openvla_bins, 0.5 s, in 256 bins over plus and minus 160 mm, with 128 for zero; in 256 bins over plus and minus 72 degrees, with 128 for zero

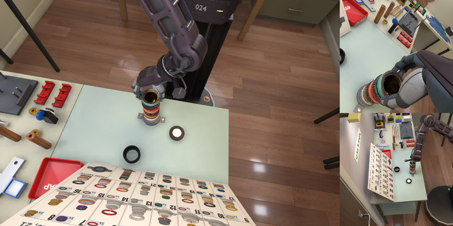R -58 -49 545, -2 49 87, -98 -18 8, 47, tips 14 8 105, 21 68 106, 6 69 105, -9 36 47, -18 35 43. Base. Camera 621, 8 -45 -89

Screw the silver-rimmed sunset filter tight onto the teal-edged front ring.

127 128 128 128 127 125 173 128 109 130 129 138 129 128 140 129 128 128 128 128 128 128 128 128 128
